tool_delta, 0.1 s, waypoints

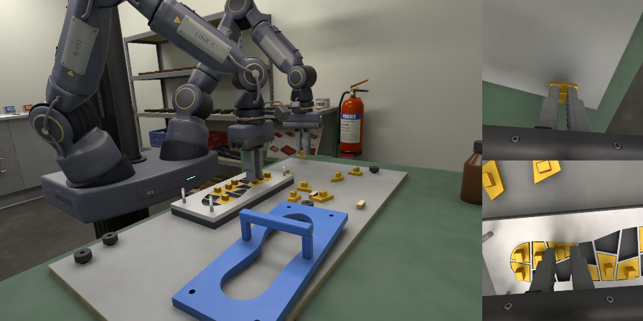R 18 208 654, 1 100 0, -63 0 -78, 17. L 181 218 912, 0 100 0, -89 0 46, 9. Base. Camera 266, -2 25 97, 100 6 0

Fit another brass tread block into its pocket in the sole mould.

R505507487500500498500 L512504479500500508491 B500500500
